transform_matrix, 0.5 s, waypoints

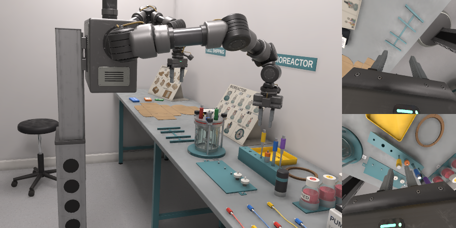R 653 -276 213, 0 0 -100, 73 -69 0, 30. L 455 306 308, 0 0 -100, -92 -39 0, 60. Base. Camera -116 -1385 552, 30 92 -24, 95 -30 5
right matrix: 0.686 0.727 -0.001 0.653 0.727 -0.686 0.003 -0.276 0.002 -0.002 -1.000 0.213; gripper: 0.030
left matrix: 0.390 -0.921 -0.001 0.455 -0.921 -0.390 -0.001 0.306 0.001 0.001 -1.000 0.308; gripper: 0.060
base: 0.000 0.000 0.000

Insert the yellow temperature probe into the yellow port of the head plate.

right matrix: 0.642 0.766 -0.001 0.653 0.766 -0.642 0.003 -0.276 0.002 -0.003 -1.000 0.161
